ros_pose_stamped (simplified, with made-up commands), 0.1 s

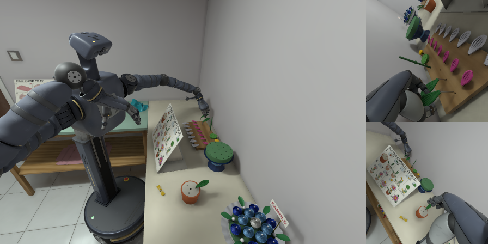R 359 -179 462, 0 0 -100, 57 82 0, 96, tips 15 -12 123, 21 106 124, 4 106 125, -13 107 122, -28 104 102. L 488 662 97, 31 18 -93, -57 82 -3, 12, tips 15 -27 124, 15 -65 125, 7 -43 71, -9 -41 63, -21 -39 57. Base. Camera 757 -569 802, -30 79 -53, 92 38 5
right_pose: {position: {x: 0.3594, y: -0.1787, z: 0.4624}, orientation: {x: 0.299, y: 0.954, z: 0.001, w: 0.002}}
right_gripper: {position: 0.0960}
right_thumb: {thumb_x: 0.0150, thumb_y: -0.0121, thumb_z: 0.1231}
right_index: {index_x: 0.0211, index_y: 0.1057, index_z: 0.1242}
right_middle: {middle_x: 0.0040, middle_y: 0.1063, middle_z: 0.1253}
right_ring: {ring_x: -0.0125, ring_y: 0.1067, ring_z: 0.1216}
right_little: {little_x: -0.0281, little_y: 0.1044, little_z: 0.1022}
left_pose: {position: {x: 0.4878, y: 0.6616, z: 0.0975}, orientation: {x: -0.298, y: 0.937, z: 0.041, w: 0.177}}
left_gripper: {position: 0.0120}
left_thumb: {thumb_x: 0.0151, thumb_y: -0.0274, thumb_z: 0.1240}
left_index: {index_x: 0.0152, index_y: -0.0655, index_z: 0.1253}
left_middle: {middle_x: 0.0066, middle_y: -0.0432, middle_z: 0.0712}
left_ring: {ring_x: -0.0095, ring_y: -0.0410, ring_z: 0.0633}
left_little: {little_x: -0.0208, little_y: -0.0392, little_z: 0.0575}
base: {forward: 0.0000, left: 0.0000, turn_left: 0.000}

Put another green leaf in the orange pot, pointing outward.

right_pose: {position: {x: 0.3598, y: -0.1789, z: 0.4622}, orientation: {x: 0.299, y: 0.954, z: 0.001, w: 0.001}}
right_thumb: {thumb_x: 0.0149, thumb_y: -0.0120, thumb_z: 0.1231}
left_pose: {position: {x: 0.4979, y: 0.6414, z: 0.1160}, orientation: {x: -0.297, y: 0.946, z: 0.027, w: 0.124}}
left_gripper: {position: 0.0089}
left_thumb: {thumb_x: 0.0152, thumb_y: -0.0296, thumb_z: 0.1236}
left_index: {index_x: 0.0153, index_y: -0.0636, index_z: 0.1249}
left_middle: {middle_x: 0.0065, middle_y: -0.0432, middle_z: 0.0716}
left_ring: {ring_x: -0.0095, ring_y: -0.0409, ring_z: 0.0635}
left_little: {little_x: -0.0206, little_y: -0.0392, little_z: 0.0574}
